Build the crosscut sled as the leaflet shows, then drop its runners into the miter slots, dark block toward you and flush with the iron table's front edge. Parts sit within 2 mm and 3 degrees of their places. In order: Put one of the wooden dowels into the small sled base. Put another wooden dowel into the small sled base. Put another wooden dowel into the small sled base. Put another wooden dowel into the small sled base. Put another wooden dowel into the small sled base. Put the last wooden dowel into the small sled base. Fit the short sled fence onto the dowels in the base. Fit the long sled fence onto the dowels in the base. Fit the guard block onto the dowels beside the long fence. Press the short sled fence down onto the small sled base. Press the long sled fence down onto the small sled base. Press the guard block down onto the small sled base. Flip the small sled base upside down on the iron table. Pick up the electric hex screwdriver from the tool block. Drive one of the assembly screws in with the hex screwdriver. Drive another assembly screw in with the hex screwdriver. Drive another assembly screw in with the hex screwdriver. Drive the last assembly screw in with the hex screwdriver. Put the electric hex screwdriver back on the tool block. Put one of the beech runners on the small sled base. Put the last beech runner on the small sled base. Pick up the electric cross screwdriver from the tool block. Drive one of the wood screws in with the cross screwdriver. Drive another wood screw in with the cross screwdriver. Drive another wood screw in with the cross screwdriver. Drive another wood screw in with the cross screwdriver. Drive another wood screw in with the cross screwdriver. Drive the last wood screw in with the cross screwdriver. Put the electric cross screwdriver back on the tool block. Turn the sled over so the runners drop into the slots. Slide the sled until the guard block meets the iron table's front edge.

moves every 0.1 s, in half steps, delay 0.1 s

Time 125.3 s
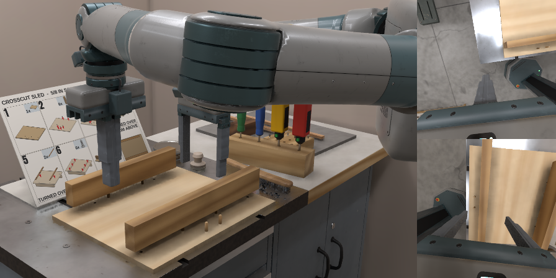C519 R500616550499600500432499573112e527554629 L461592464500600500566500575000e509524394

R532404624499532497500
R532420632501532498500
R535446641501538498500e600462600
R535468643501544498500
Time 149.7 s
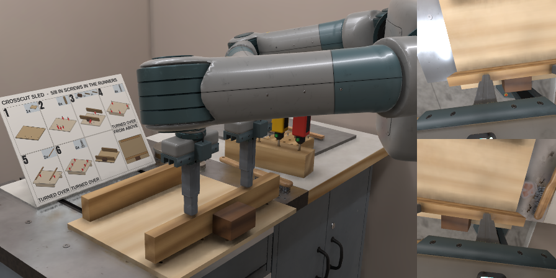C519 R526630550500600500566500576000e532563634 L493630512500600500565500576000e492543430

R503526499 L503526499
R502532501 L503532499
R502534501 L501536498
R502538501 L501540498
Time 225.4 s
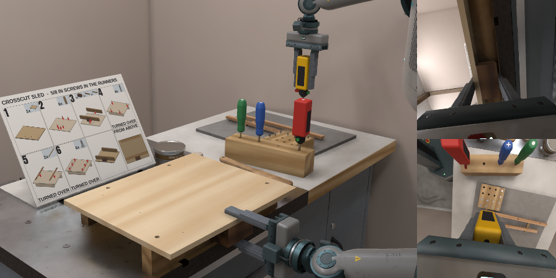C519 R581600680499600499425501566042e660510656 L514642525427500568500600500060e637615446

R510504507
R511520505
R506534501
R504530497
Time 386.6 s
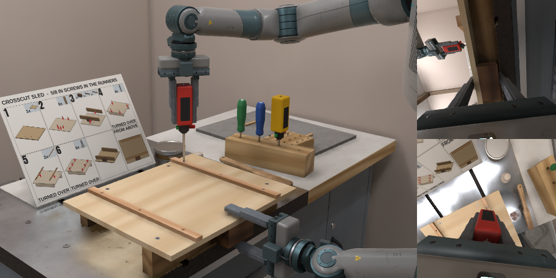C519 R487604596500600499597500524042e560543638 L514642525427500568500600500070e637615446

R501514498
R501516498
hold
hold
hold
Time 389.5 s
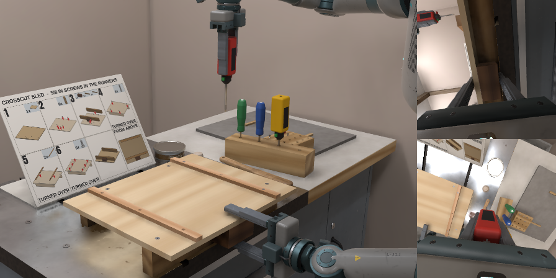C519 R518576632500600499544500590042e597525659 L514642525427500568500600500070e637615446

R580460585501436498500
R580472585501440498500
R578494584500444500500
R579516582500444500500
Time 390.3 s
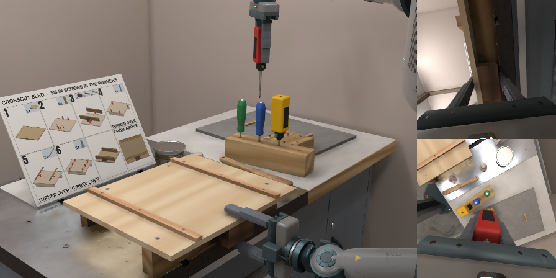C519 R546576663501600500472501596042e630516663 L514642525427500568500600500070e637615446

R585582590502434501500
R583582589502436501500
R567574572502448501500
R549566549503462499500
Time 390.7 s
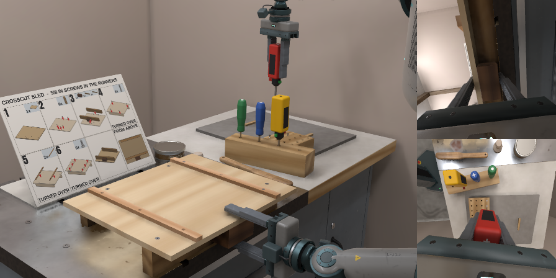C519 R560592680501600500437500578042e642512661 L514642525427500568500600500070e637615446

R528554525503480499500
R512544508
R504528500500498500500
hold
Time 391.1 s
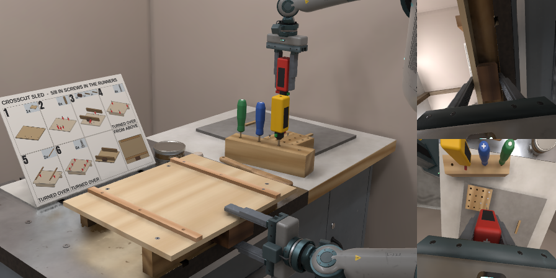C519 R567603687501600501425500566042e644511661 L514642525427500568500600500070e637615446

hold
hold
hold
hold
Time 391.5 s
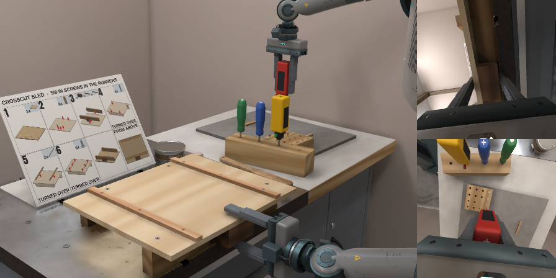C519 R567605687501600501425500566042e643512661 L514642525427500568500600500070e637615446

R497494492500484500500
R495496488500472500500
R495502488500474500500
R497510492500486500500
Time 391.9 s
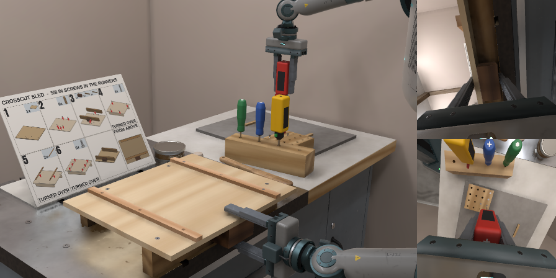C519 R566605686501600501419500558042e643512661 L514642525427500568500600500070e637615446

R500514496
R502516496500500500500
R504512497500508500500
R502510496500518500500
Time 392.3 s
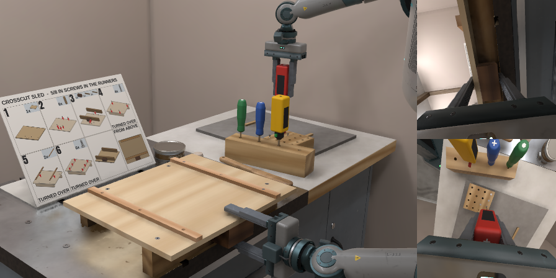C519 R565608685501600501417500556042e642513661 L514642525427500568500600500070e637615446

R502504496502540501500
R503502495502560501500
R503500495502576501500
R503500495500578500500
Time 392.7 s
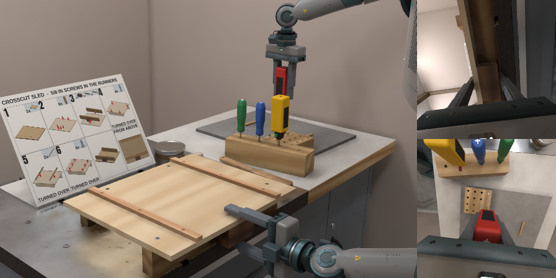C519 R566610685501600501434500575042e642513661 L514642525427500568500600500070e637615446

R502498496500572500500
R502496496500562500500
R502496496500540500500
R502496496500520500500
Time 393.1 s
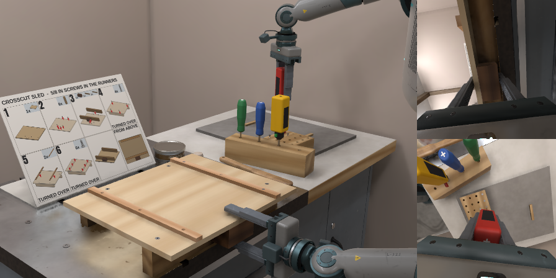C519 R566610685501600501470500595042e641513661 L514642525427500568500600500070e637615446

hold
R502494496
R502492496
R502488496
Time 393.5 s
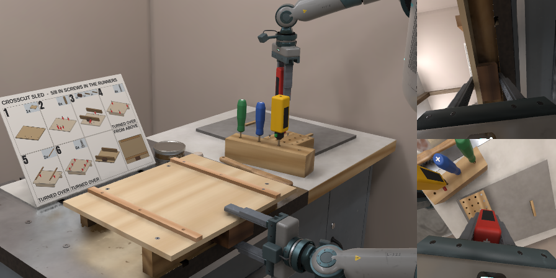C519 R566610685502600500475500597042e641513661 L514642525427500568500600500070e637615446

R502486496
R502486496
R501484498
R501482498
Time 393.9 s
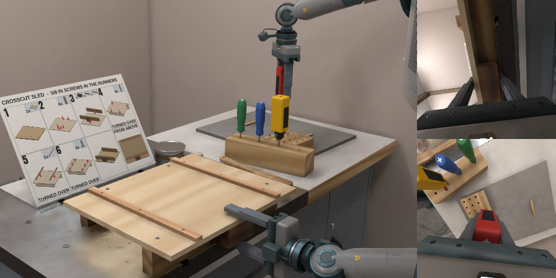C519 R566609685501600500475500597042e642513661 L514642525427500568500600500070e637615446

R501476498
R504474497
R504470497
R504468497
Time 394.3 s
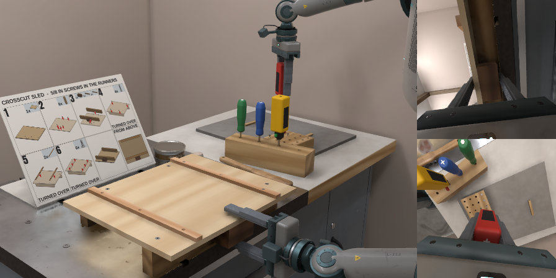C519 R566606685501600500475500597042e642512661 L514642525427500568500600500070e637615446

R502474496
hold
hold
hold
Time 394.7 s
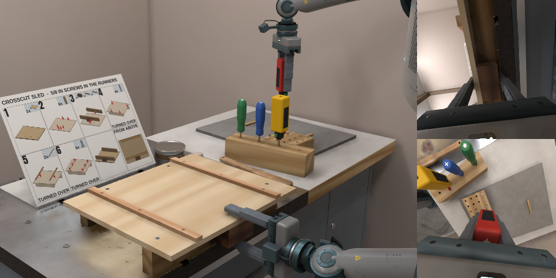C519 R566602685501600500475500597042e643511661 L514642525427500568500600500070e637615446

R490452470500502500500
R478406442500504500500
R466374411
R463372396500506500500
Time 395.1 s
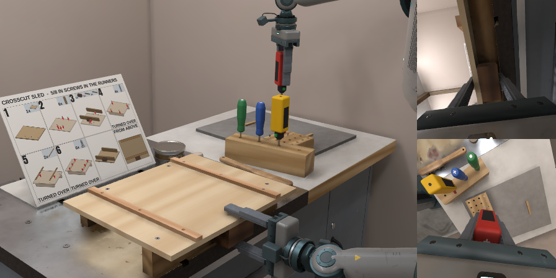C519 R563594680501600501476500597042e644510661 L514642525427500568500600500070e637615446

R460378388
R458380387498506499500
R458382387498506499500
R456386386498506499500
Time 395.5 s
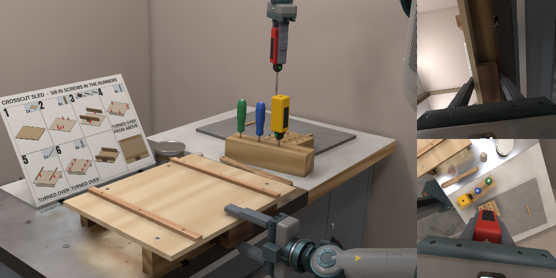C519 R556573661501600501479499598042e641510661 L514642525427500568500600500070e637615446

R453408376500506500500
R448438362498506499500
R443478350498506499500e380538502
R441508345498506499500
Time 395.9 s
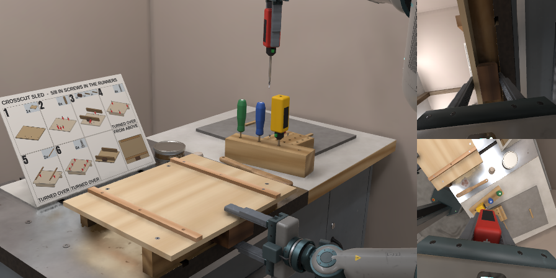C519 R548559640501600501483499599042e627516663 L514642525427500568500600500070e637615446

R441524345500506500500
R441530345499506502500e368524478
R443530346497506501500e369504472
R443530346497506501500e370490468
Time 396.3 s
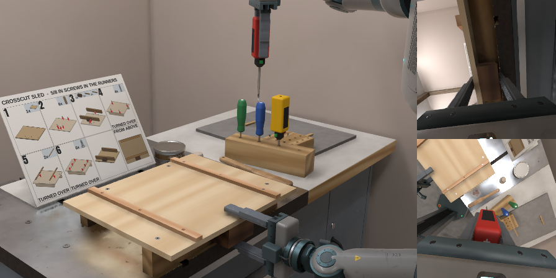C519 R537563614501600501487499599042e604523661 L514642525427500568500600500070e637615446

R443530346497506501500e361492455 Le496504498
R443530346499506502500e358488444
R441530345500506500500e356494434
R441532345500506500500e356504421
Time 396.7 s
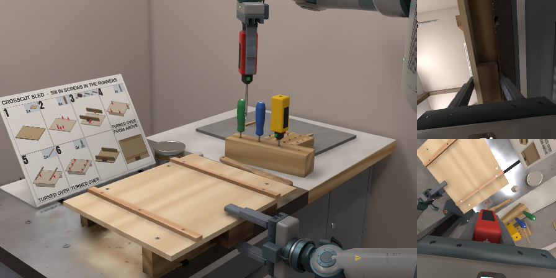C519 R527569588501600501490499600042e580521654 L514642525427500568500600500070e637615446

R441532345497506501500e361518408
R443530346e368522398
R443530346499506502500e378504396
R443530346499506502500e383490385
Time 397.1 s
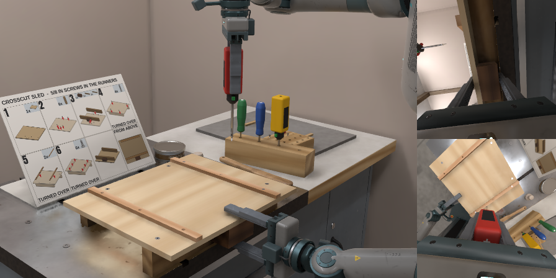C519 R517576562502600500493500600042e555523638 L514642525427500568500600500070e637615446

R440530347499506502500
R442532348499506502500
R442532348499506502500
R442532348499506502500
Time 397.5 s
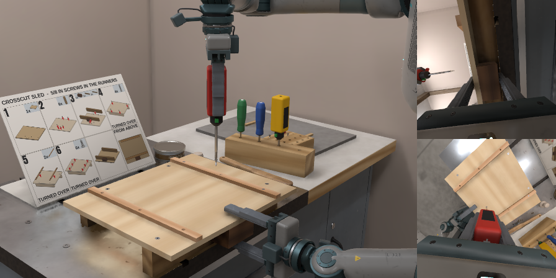C519 R507581536502600501497499600042e536523617 L514642525427500568500600500070e637615446

R440530347
R441532350499506502500
R450536367
R461542395498504504500
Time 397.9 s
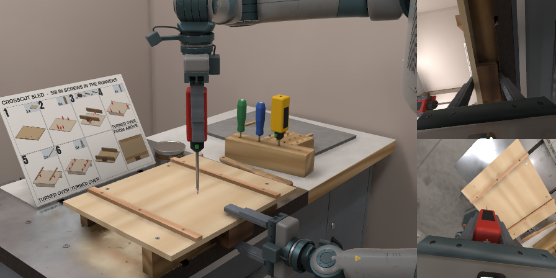C519 R496588510502600501501499600042e523526592 L514642525427500568500600500070e637615446

R476546436
R489544472
R498530495
hold
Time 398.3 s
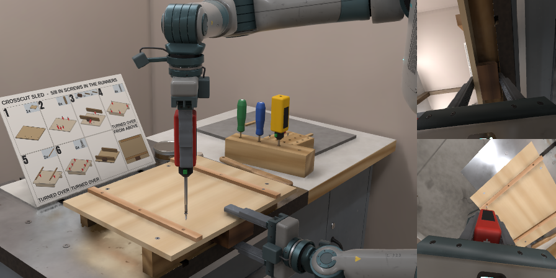C519 R492596499501600500502499600042e519531579 L514642524427500568500600500070e637615446

hold
hold
hold
hold
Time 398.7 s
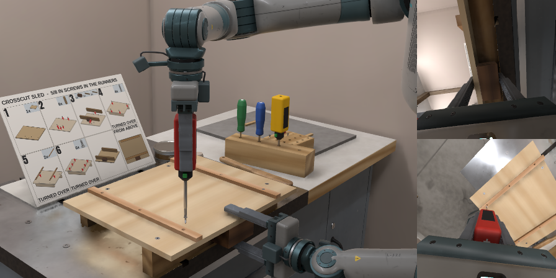C519 R492597499501600500502500600042e520532579 L514642525427500568500600500070e637615446

hold
R504498504
hold
hold
hold
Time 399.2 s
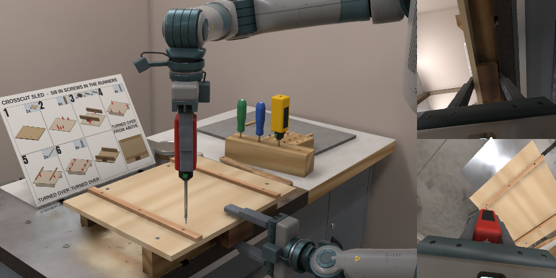C519 R492597499501600500502500600042e520532579 L514642525427500568500600500070e637615446

hold
R497502501
R493508501
R495512502
R497512501
R502512501
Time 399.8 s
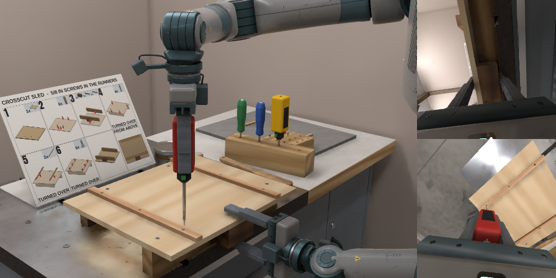C519 R491599500501600500502500600042e520533579 L514642525427500568500600500070e637615446

R503512499
R503514499
R503512499500506500500
R503508499500530500500
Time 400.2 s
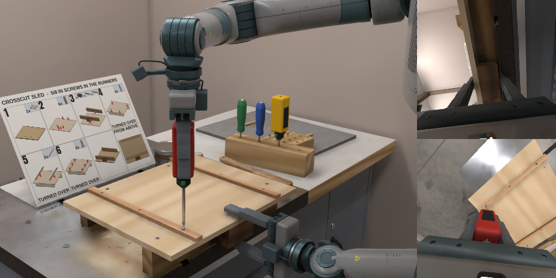C519 R491601500501600500502500600042e520535579 L514642525427500568500600500070e637615446

R501502498500558500500
R501500498500578500500
R501502498500584500500
R501502498500586500500
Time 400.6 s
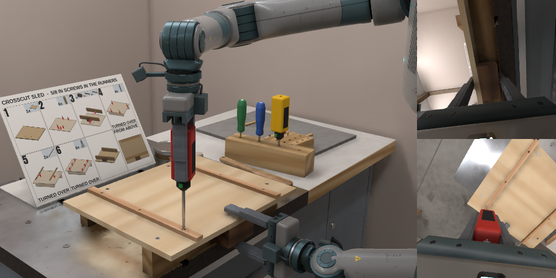C519 R491603499501600500529500596042e521537579 L514642525427500568500600500070e637615446

R503504499500586500500
R503504499500588500500
R503504499501586498500
R501506498501586498500
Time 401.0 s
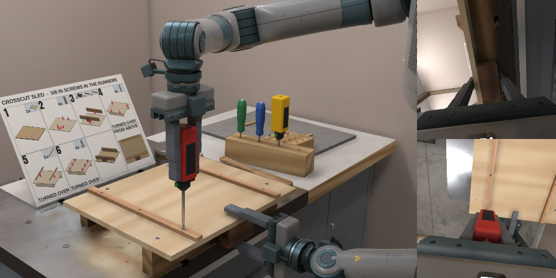C519 R491603499500600499573501569042e521540579 L514642525427500568500600500070e637615446

R501506498501582498500
R503506499500558500500
R502506501
hold
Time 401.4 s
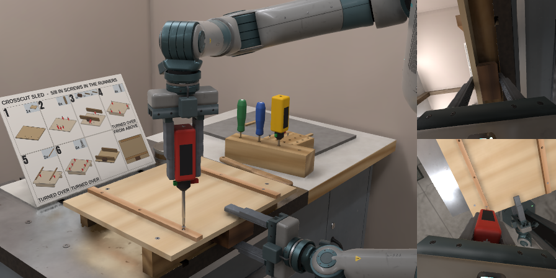C519 R491603499501600498596500527042e522542578 L514642525427500568500600500070e637615446

hold
hold
hold
hold
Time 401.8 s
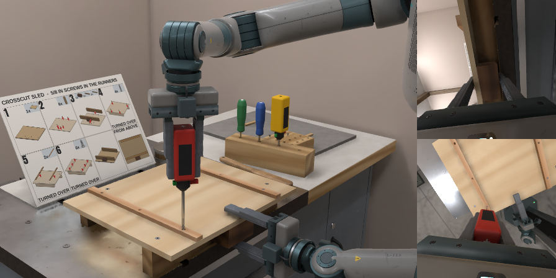C519 R490603499500600498597501524042e522543578 L514642525427500568500600500070e637615446

R504506500501500498500
hold
R505504498500486500500
R504494500500448500500
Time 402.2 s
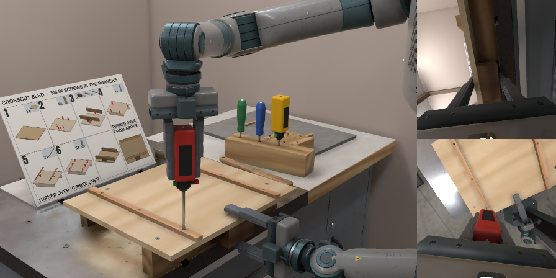C519 R490603499500600499597500523042e522543578 L514642525427500568500600500070e637615446

R504490500500410500500
R504488500500378500500
R504488500500364500500
R505492503500358500500
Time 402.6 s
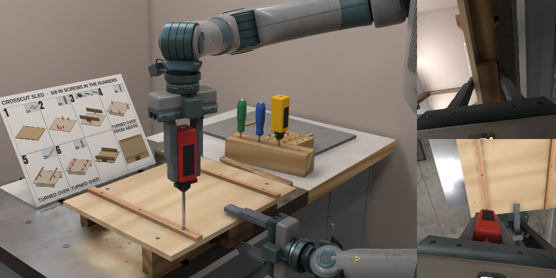C519 R491603499501600499578500562042e521540578 L514642525427500568500600500070e637615446

R505496503500382500500
R504500502500444500500
R503502499500510500500
R501502498500556500500
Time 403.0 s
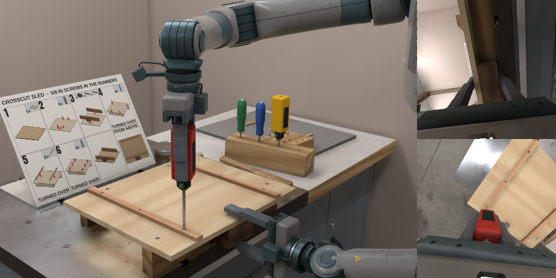C519 R491602499501600500520500598042e520536579 L514642525427500568500600500070e637615446

R501502498500576500500
R501502498500584500500
R501504498500588500500
R501504498500588500500
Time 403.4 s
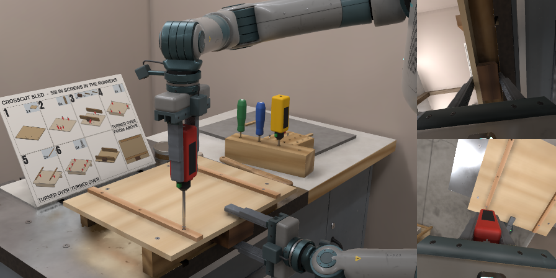C519 R491603499501600499555500583042e521538578 L514642525427500568500600500070e637615446

R501506498500588500500
R503506499500588500500
R502506501500576500500
R504506502503550499500
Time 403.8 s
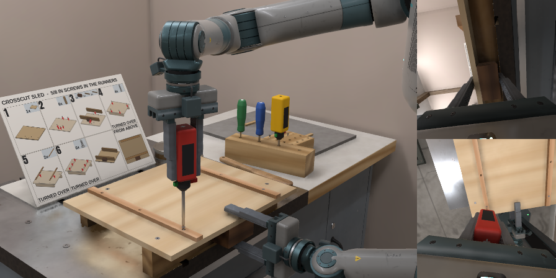C519 R491603499500600498590500544042e521541578 L514642525427500568500600500070e637615446

hold
hold
hold
hold
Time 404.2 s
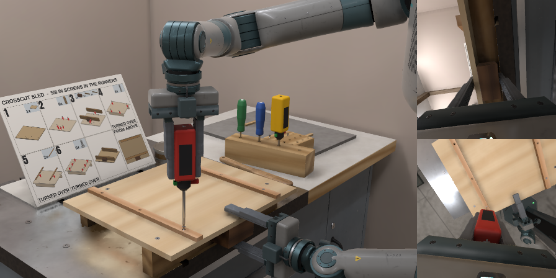C519 R491603499500600499597500523042e522542578 L514642525427500568500600500070e637615446

hold
hold
hold
hold
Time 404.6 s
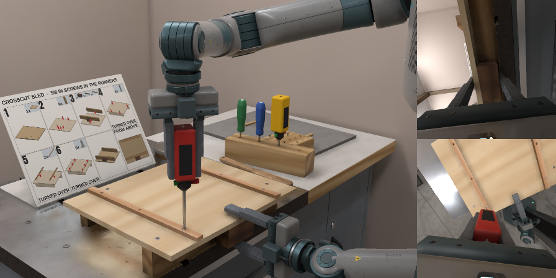C519 R491603499501600500597499523042e522542577 L514642525427500568500600500070e637615446

R501500498499462502500
R499496497499420502500
R501494498500382500500
R503494499500366500500
